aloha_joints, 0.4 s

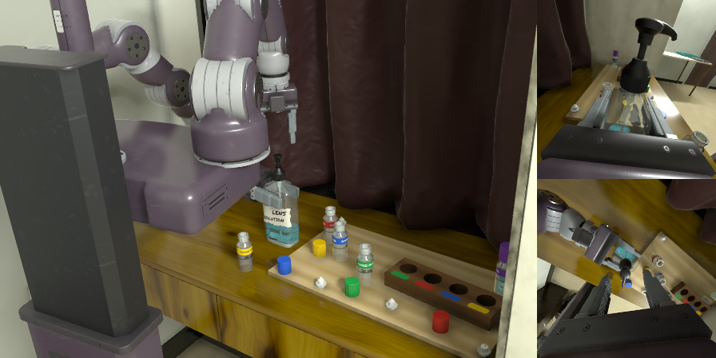R joints -16 40 -6 123 -1 24 162, 407 -94 272, 0 -1 -100, 56 -83 0, 56. L joints -12 80 45 35 -93 -82 -160, 398 -110 127, -21 -97 -14, -98 21 0, 56. Torso joints 832. Base. Camera -734 -704 770, 79 44 -42, 46 -88 -6
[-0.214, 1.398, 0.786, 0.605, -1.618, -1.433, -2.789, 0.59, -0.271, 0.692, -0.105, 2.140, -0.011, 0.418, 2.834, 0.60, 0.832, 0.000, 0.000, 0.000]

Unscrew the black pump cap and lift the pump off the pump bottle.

[-0.214, 1.398, 0.786, 0.605, -1.619, -1.433, -2.788, 0.49, -0.273, 0.713, -0.091, 2.137, -0.010, 0.388, 2.869, 0.63, 0.832, 0.000, 0.000, 0.000]
